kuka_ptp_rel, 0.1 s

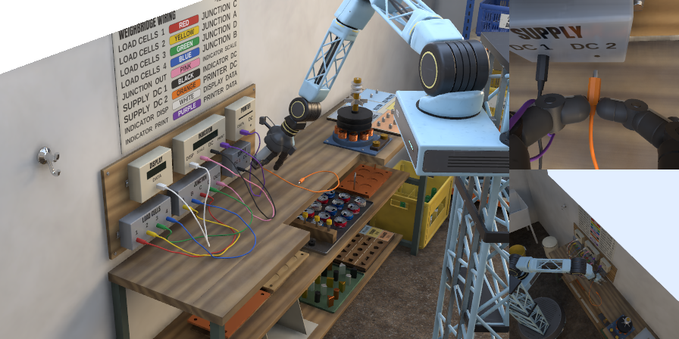R joints 75 74 23 101 -27 -14 78, 543 -540 890, 54 -15 -83, -50 -85 -18, 5, tips 0 -16 159, 30 95 177, 0 12 161, -30 94 177. Torso joints 798. Base. Camera 537 1766 2041, 1 -89 -45, -100 -1 1

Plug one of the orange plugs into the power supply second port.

GRIP(0.0)
